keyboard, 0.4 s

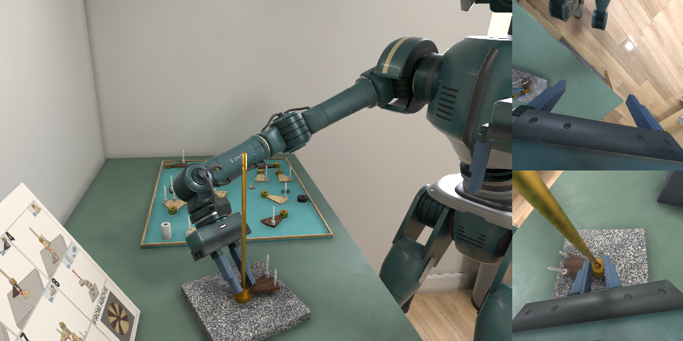R -16 452 579, 48 74 -48, -71 0 -70, 22. L 353 212 453, 0 100 0, 62 0 -78, 110. Base. Camera 504, 1 37 93, 100 -2 0

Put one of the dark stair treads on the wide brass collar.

R> z13
